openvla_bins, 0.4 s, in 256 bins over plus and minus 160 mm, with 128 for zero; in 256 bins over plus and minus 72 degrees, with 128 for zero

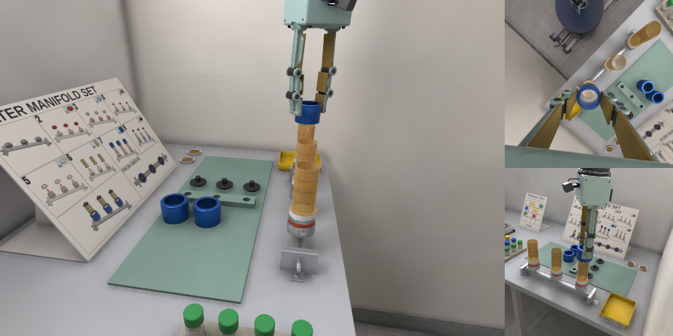R 132 -153 684, -1 90 43, -89 19 -43, 58. Camera 389, 2 -90 -43

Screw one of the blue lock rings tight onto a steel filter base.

128 150 138 128 128 128 71
